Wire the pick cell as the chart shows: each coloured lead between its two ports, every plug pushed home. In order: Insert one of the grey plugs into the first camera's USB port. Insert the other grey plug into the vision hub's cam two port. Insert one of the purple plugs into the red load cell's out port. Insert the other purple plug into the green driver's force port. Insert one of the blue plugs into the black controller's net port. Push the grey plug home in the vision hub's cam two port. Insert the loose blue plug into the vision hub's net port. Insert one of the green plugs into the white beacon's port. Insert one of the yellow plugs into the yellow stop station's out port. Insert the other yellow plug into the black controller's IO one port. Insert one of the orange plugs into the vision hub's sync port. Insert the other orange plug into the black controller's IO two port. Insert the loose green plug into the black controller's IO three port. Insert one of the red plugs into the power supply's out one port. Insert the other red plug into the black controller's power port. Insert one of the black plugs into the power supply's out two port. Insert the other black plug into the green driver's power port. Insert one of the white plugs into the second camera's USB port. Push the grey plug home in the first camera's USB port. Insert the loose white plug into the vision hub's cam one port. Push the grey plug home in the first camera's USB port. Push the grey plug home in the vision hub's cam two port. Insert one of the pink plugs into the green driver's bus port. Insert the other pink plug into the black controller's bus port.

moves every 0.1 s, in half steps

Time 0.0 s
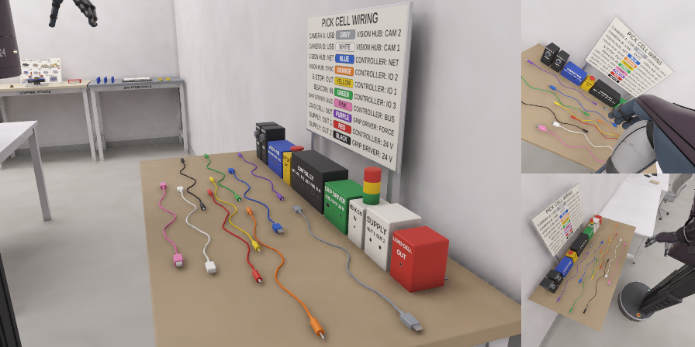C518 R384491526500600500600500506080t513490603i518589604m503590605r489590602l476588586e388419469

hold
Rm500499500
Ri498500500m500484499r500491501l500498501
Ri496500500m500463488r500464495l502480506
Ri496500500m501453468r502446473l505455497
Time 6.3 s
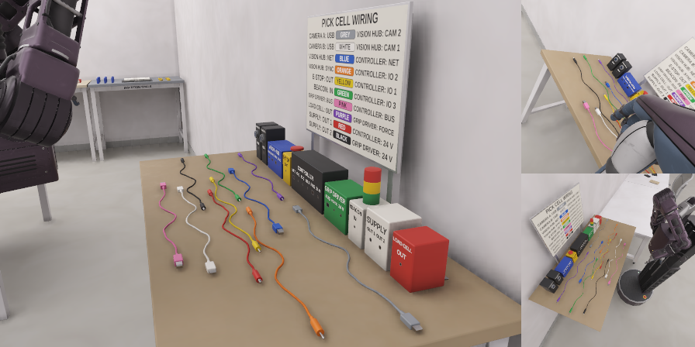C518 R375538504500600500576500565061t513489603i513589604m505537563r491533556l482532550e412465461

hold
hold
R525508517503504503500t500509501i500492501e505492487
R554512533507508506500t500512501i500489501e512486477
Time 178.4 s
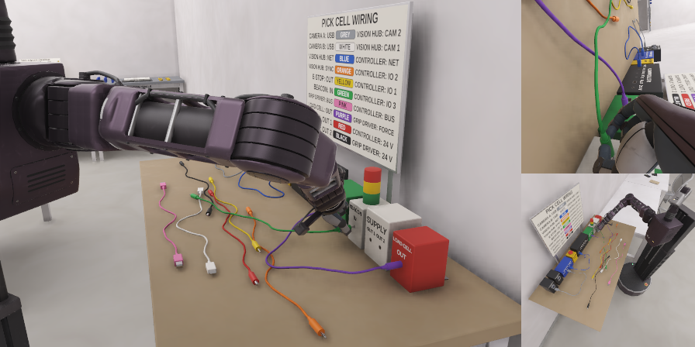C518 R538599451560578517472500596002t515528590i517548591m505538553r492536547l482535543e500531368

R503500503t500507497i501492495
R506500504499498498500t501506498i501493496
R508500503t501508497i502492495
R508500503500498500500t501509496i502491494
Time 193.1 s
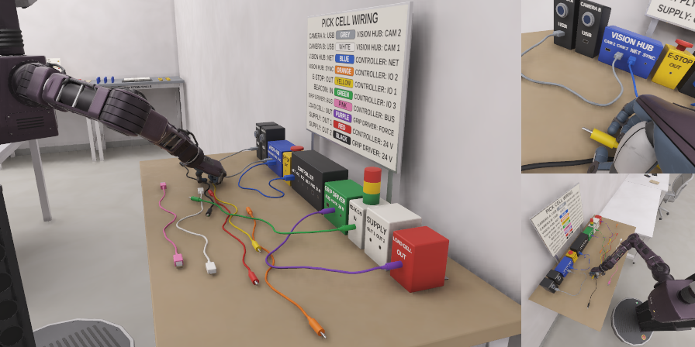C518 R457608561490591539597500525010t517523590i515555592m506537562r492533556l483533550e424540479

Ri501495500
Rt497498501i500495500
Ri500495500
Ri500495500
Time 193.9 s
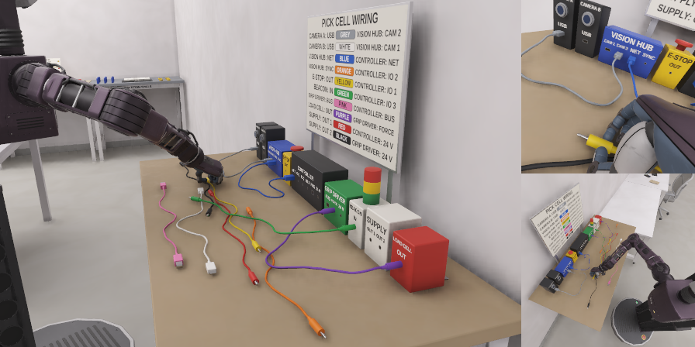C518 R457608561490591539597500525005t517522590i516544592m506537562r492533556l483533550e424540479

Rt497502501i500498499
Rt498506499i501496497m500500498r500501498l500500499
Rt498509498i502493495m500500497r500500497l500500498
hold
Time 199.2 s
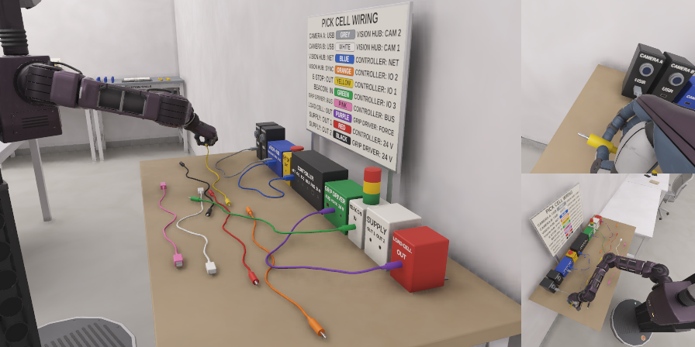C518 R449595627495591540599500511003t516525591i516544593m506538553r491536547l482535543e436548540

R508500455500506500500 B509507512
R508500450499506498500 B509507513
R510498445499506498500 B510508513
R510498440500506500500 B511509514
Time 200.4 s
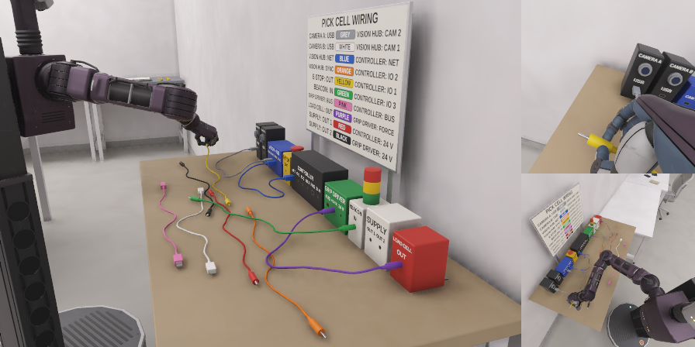C518 R449595627496591540599500510003t516525591i516544593m506538553r491536547l482535543e441544541

R514500428500508500500 B514511518
R513498426500508500500 B514512518
R513500426500508500500 B514512518
R514498428498508501500 B513511518
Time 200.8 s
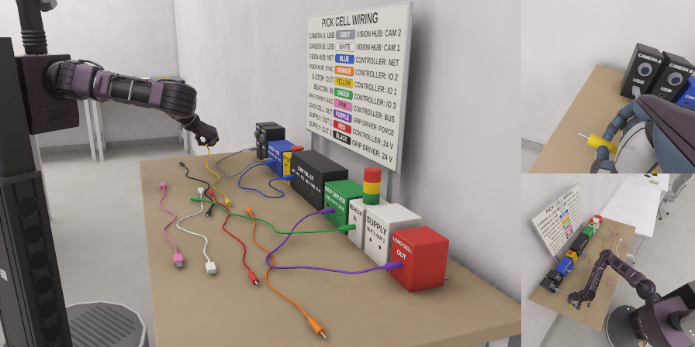C518 R449595627496591541599500510003t516525591i516544593m506538553r491536547l482535543e440541541

R513500431498508501500 B513510517
R514498433500508500500 B513510517
R514500433499508498500 B513511517
R512500438500506500500 B512510516
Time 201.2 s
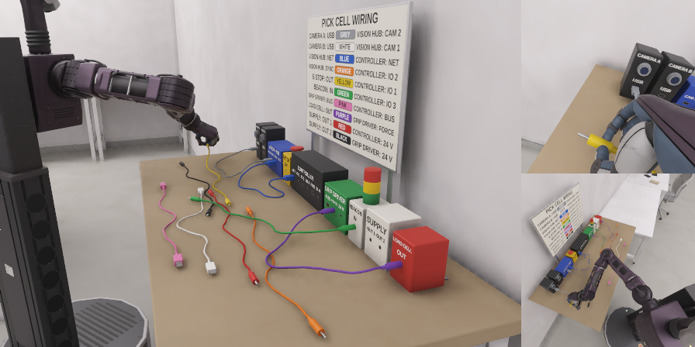C518 R450595626496591541600500510003t516525591i516544593m506538553r491536547l482535543e439537542

R510498440500506500500 B511509515
R509498443500506500500 B510508514
R509500448498506501500 B510508513
R509500452498506501500 B509508512
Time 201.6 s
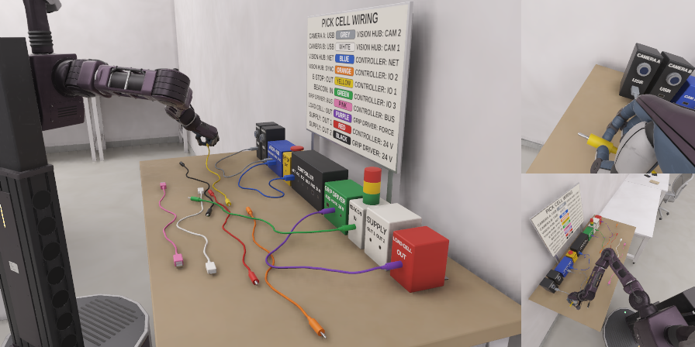C518 R450595626496591540600500510003t516525591i516544593m506538553r491536547l482535543e436533543

R507500457500504500500 B508507511
R506500460500504500500 B507506510
R506498464500504500500 B507505508
R507498471 B506505507
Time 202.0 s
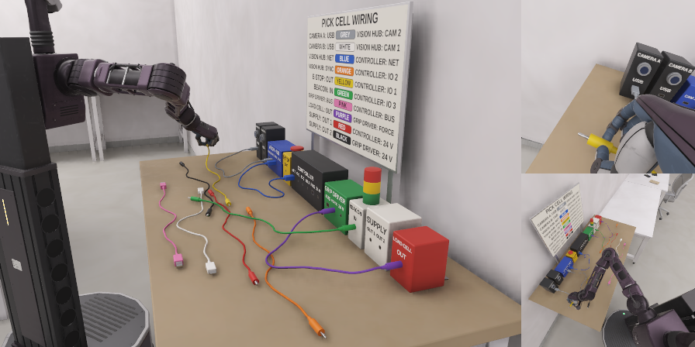C518 R450595626496591540600500510003t516525591i516544593m506538553r491536547l482535543e434529544

R505500478500502500500 B505504506
R503500481499502498500 B503503505
R501500487 B502502503
R500498491 B501501502
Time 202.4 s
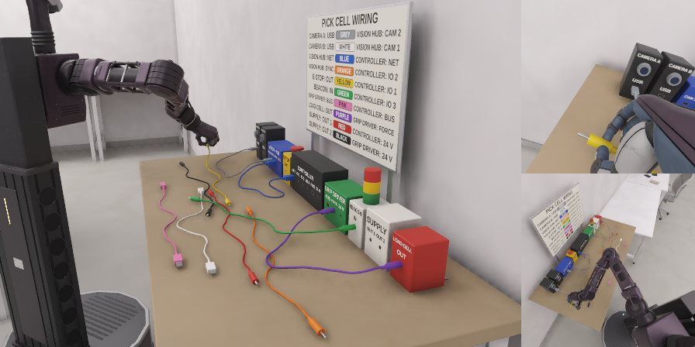C518 R450595626496591540600500510003t516525591i516544593m506538553r491536547l482535543e432528544

hold
hold
R511494475500512500500
R525486447500526500500
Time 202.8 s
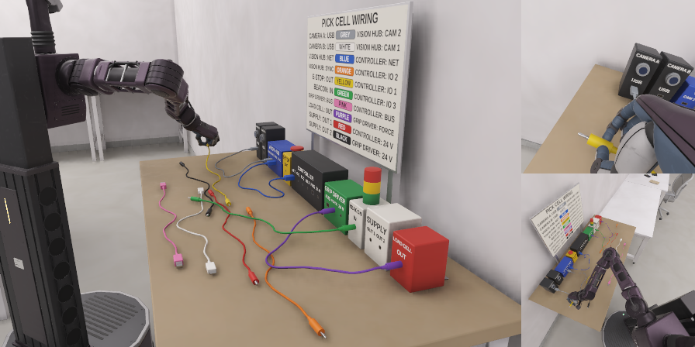C518 R451595625497591540600500508003t516525591i516544593m506538553r491536547l482535543e432527544

R540478414500544500500
R551476398500552500500
R557478387500558500500
R558482386500560500500
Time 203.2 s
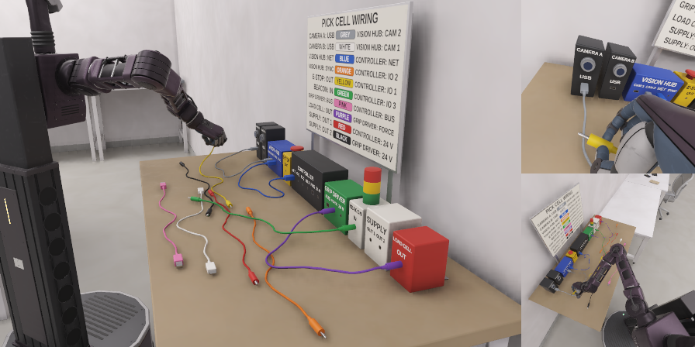C518 R460591606509591540597500477003t516525591i516544593m506538553r491536547l482535543e425520535

R557486387500560500500
R558490386498560501500
R558498386498560501500
R558504386498560501500e484500485
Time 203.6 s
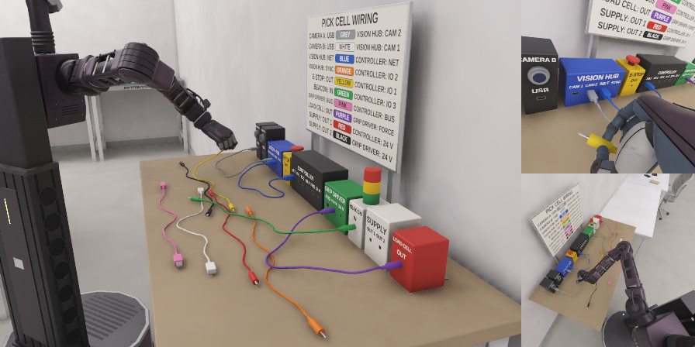C518 R472589584523591533581501441003t516525591i516544593m506538553r491536547l482535543e419516530

R558510386499562498500
R557514389499560498500
R558518390497560499500
R557522393498558501500
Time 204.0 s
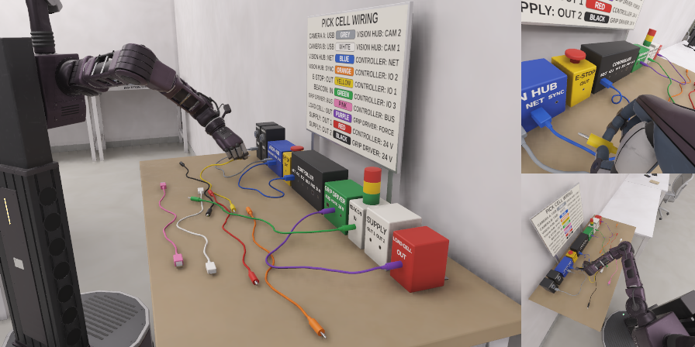C518 R484592562535591521551501414003t516525591i516544593m506538553r491536547l482535543e419517529

R548518411497548499500
R534514434499536498500
R518508466497520499500
R506504489
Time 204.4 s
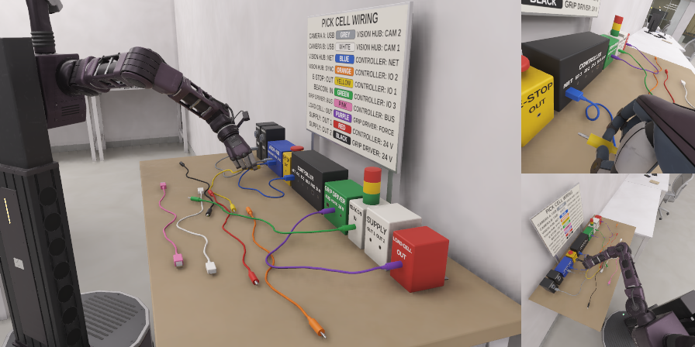C518 R491595547539591512528500404003t516525591i516544593m506538553r491536547l482535543e421519531

hold
hold
R499498503500500500500
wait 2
R511502506
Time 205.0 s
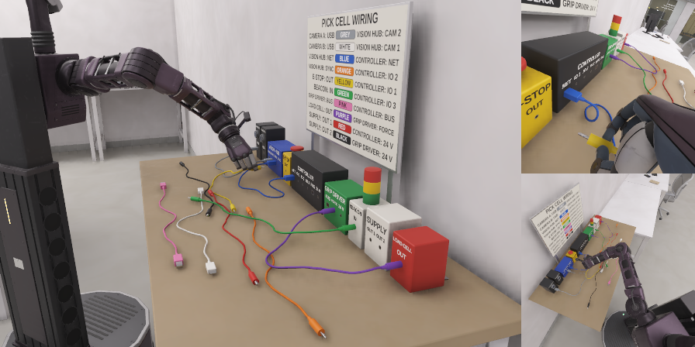C518 R491595547539591511527500404003t516525591i516544593m506538553r491536547l482535543e421519531

R523508507500502500500
R538514511499504503500
R545518513499506503500
R542516512499504503500
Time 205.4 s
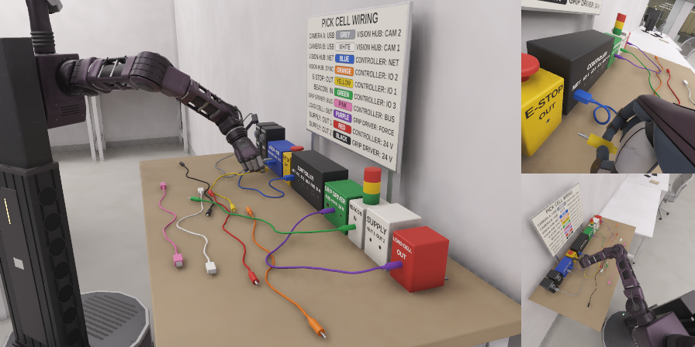C518 R498598548538592510525500403003t516525591i516544593m506538553r491536547l482535543e426523536

R533512509
R516504506500502500500t501512494
hold
R498498501
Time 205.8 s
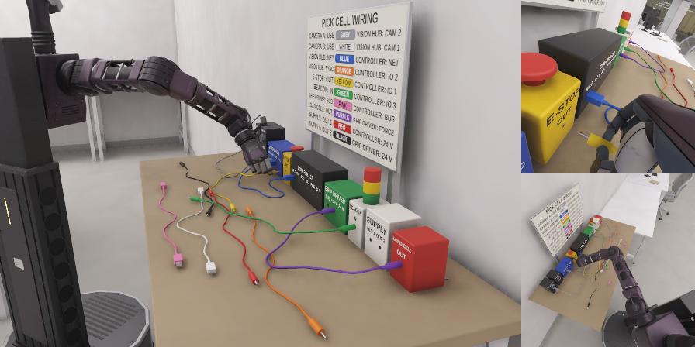C518 R502599549537592509523500403003t516525591i516544593m506538553r491536547l482535543e429525540

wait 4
R499498503
hold
hold
R506500504
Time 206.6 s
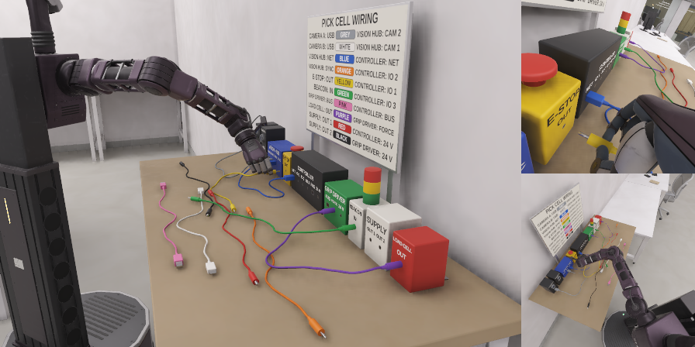C518 R502599550538592509523500403003t516525591i516544593m506538553r491536547l482535543e429525540

R513500505499498503500
R519500507
R519498507499496503500
R513498505
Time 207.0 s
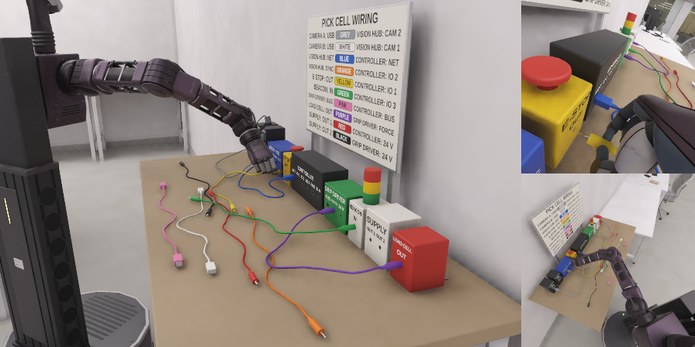C518 R506600550536593510525500403003t516525591i516544593m506538553r491536547l482535543e430527542

R509498505
R506498504
R506498504
R505498502
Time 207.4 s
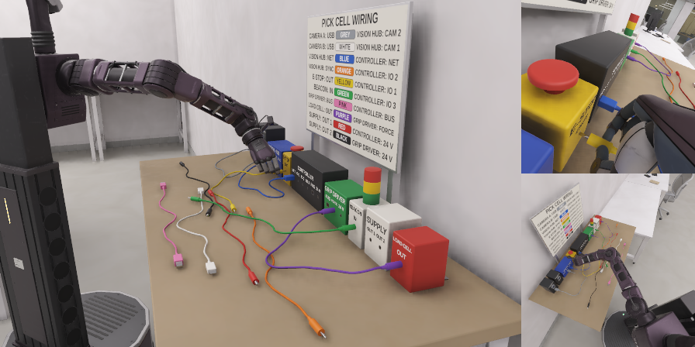C518 R507600551536593510525500403003t516525591i516544593m506538553r491536547l482535543e431527543

R503500503
R502498504
hold
hold
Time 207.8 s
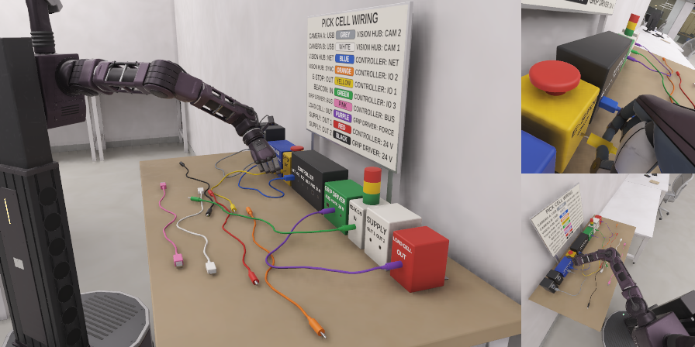C518 R508599551536593510525500403003t516525591i516544593m506538553r491536547l482535543e431528544

R501500502
R502500504t501514493i503485489
R503500507500502500500
R506500508
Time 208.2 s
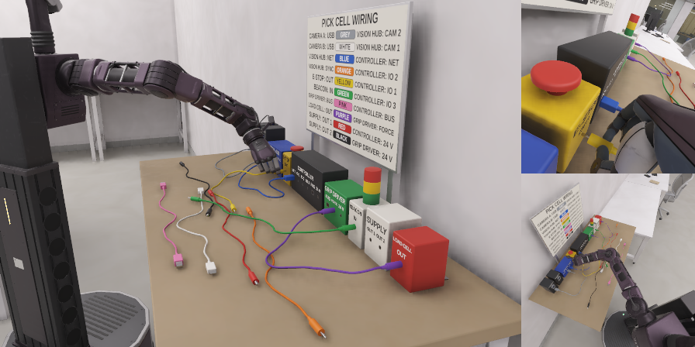C518 R508599551536593509525500403003t516525591i516544593m506538553r491536547l482535543e432528544

R507500510500504500500t501515492
R507500510
R507500510500504500500
hold
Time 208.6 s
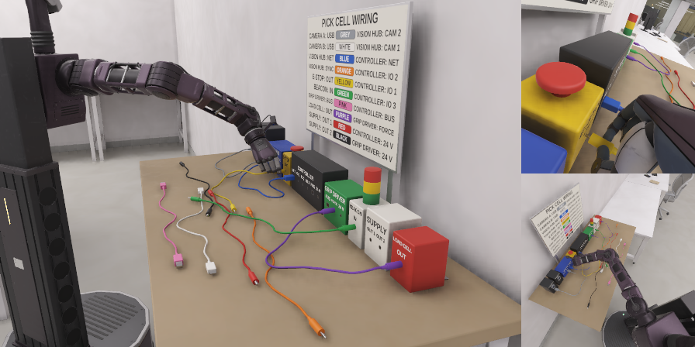C518 R509599552536593508522500403002t515526591i516544593m506538553r491536547l482535543e433529545

R504500509
hold
hold
hold
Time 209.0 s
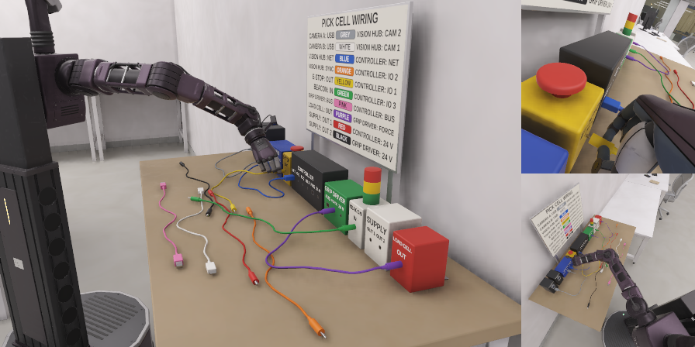C518 R509599552536593508522500402002t515526591i516544593m506538553r491536547l482535543e433529546

hold
R501500508500498500500t502516491i504483486
R501500506500496500500t502515492i504484488
Rt500505498i501494497
Rt500499500i500501500
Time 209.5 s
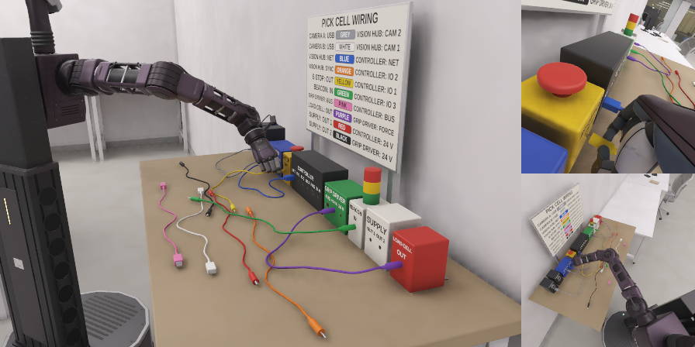C518 R509599552536593509523500403002t515526591i516544593m506538553r491536547l482535543e433529545

Rt500496500i500503500
Rt500494500i500505500
R498500505t499495500i499509499m500499504r500500503l500499503
R497500503t500501500i499509498m500498506r500499503
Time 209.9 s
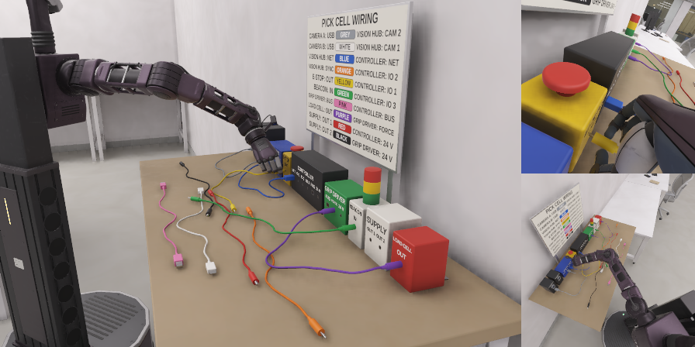C518 R509600553536593509524500403011t515521591i515550593m506538553r491536548l482535543e433529546

Rt500504499i499506498m500499507r500498506l501498505
Rt500505500i500500499m499500505l500500503
R490500498499498498500i500498500m499500504r500500503l500500503
R482500495500496496500r500500502
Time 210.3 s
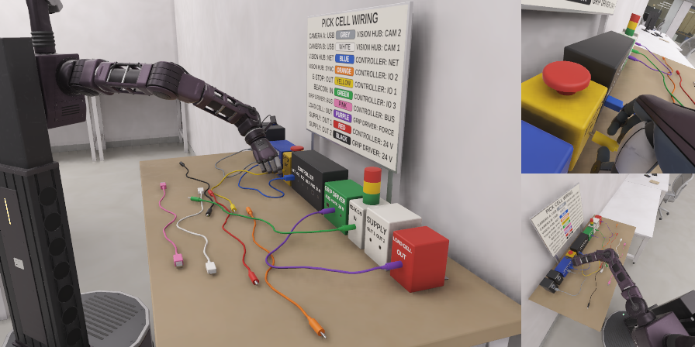C518 R509600553536593509524500403008t515525590i515555591m505536561r491534553l482534548e433529545

R475500494502494495500
R476500495502494495500r500500502
R484500498i500499500l501500501
hold
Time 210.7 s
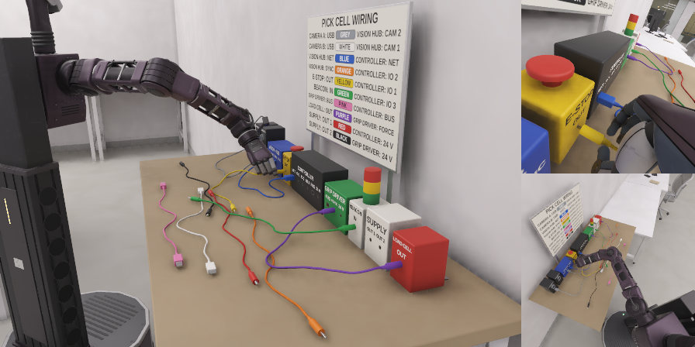C518 R505600552539591511527500404007t515526591i515554591m505536562r491534555l482534549e430526541

hold
Rt500504500i501495500l500499501
hold
Ri501495500
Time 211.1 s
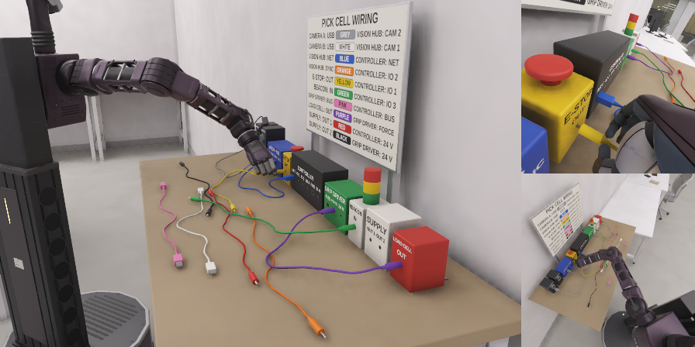C518 R505600552539591511527500404002t515529591i515550592m505536562r491534556l482533550e430526541

Rt500502500i500497500
Rt500502500
Rt500500499i500498499
Rt500506496i501492496m500501499r500500498l501500498
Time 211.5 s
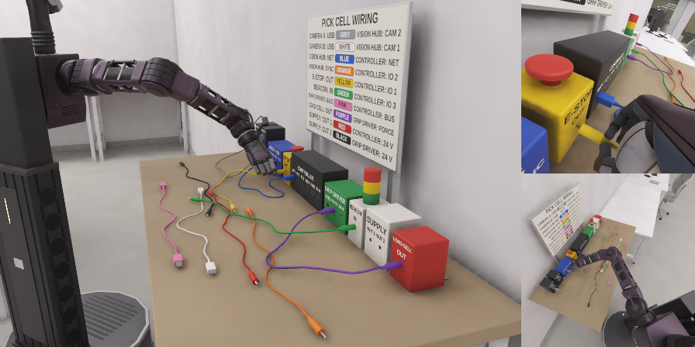C518 R505600552539591511527500404000t515530590i516548591m505536562r491534556l482533550e430526541

Rt501511493i502488493m500500497
Rt501510495i502490495r500500497
R502498504t501508496m500500497l501500498
R505500506t501506498i501493497m500500497r500500498
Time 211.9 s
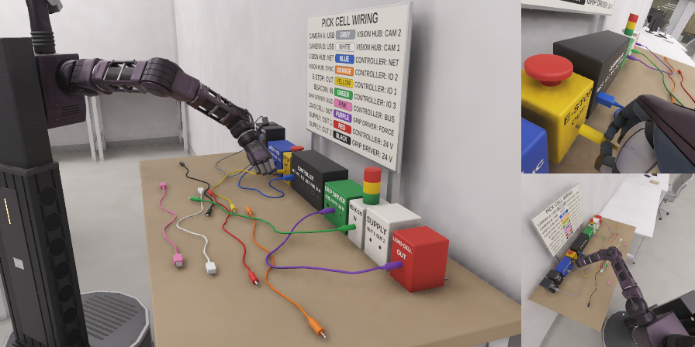C518 R505600551539591511527500404000t514531590i516546591m505536558r491534553l483533548e430526541

R508500507t500502499i500496499r500500498l501500498
R510500508m500500497r500500498l500500498
R514502511t500502499i500497498r500500498
R515502513i501497499m500501499r500501498l500501499
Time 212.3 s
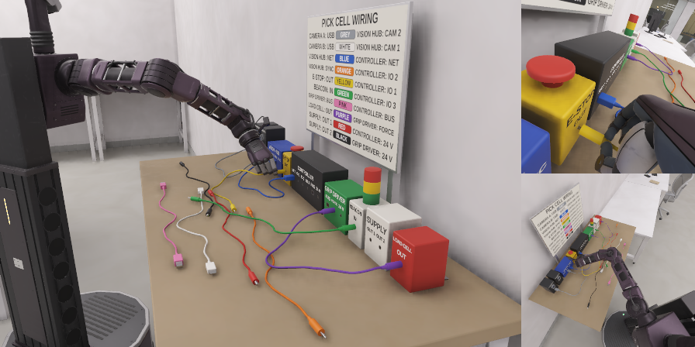C518 R506600552539592511527500404000t514531590i516546591m505536555r492534551l482533546e431527542

R517502512t501502500m500501501r500501499l500501500
R519502513i500498500m500500502r500501500
R519502513t501501500m500500503r500500502l500500501
R517502514l500500502
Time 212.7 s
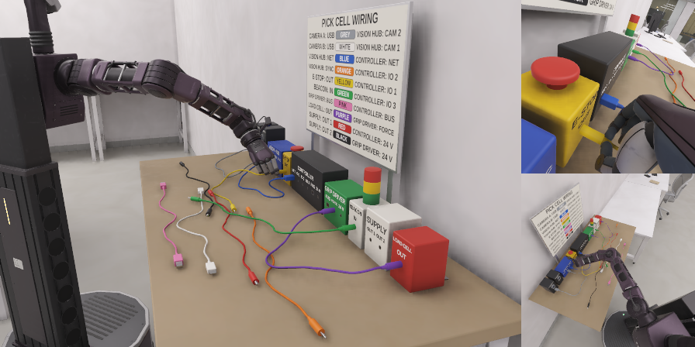C518 R507600552539592511527500404000t514531590i516546591m505537557r492534551l482534546e432528544

R517502514i500498500m500500503r500500502
Rt501500500r500500502
Rm500500502l500499501
hold
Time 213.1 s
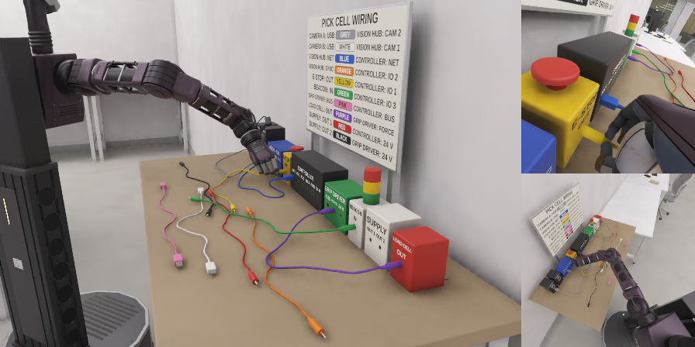C518 R507600552539592510526500404000t514531590i516546591m505536560r492534553l482533548e432528544

hold
Rt501501500
R515502513i501497500m500500499r500500499
R509500511l501501499
R505498506
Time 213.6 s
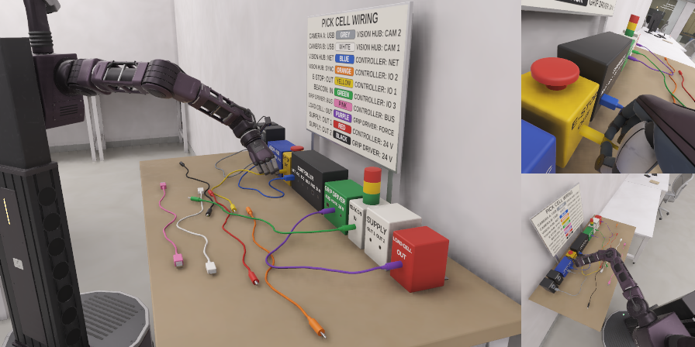C518 R507600552539591511527500404000t514531590i516546592m505536559r492534553l482533548e432528544

R500498504m500500499r500500499
R500498504i500498500
R500498504t500498500i499502500m500500501r500500501l500500501
Rt500495501i499507500m500500503r500500502l500499502
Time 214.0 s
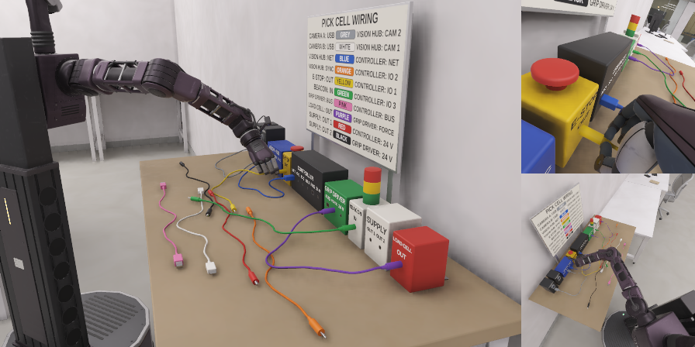C518 R507600552539591511527500404000t514530590i515547592m505536559r492534553l482534548e431527543

Rt500494501i499508500m500499503r500499502
Rt500495500i499507500m500500502r500500502
Ri499503500m500500501l500500501
Ri500501500m500501501r500500501l500500501
